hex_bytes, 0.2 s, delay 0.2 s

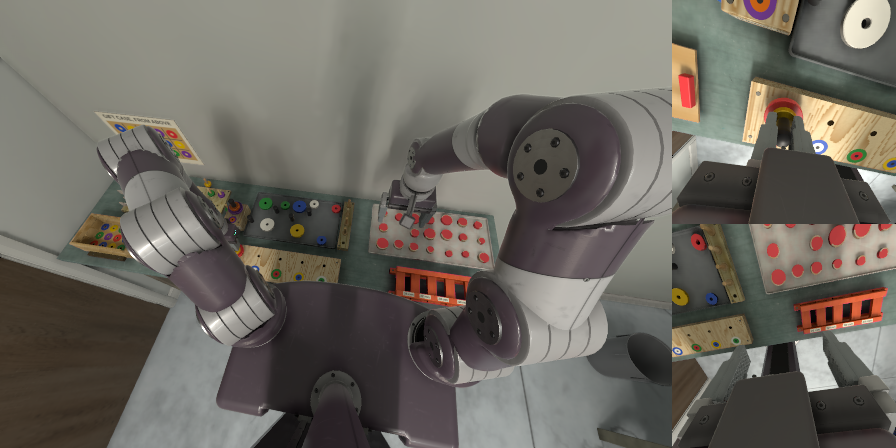R 169 555 317, 0 100 0, 99 0 -16, 94. L -358 792 343, 0 100 0, 100 0 -7, 20. Base. Camera 874, 0 88 48, 100 0 0

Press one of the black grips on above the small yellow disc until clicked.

80080080080080080000080280B828800800800FFF800800800
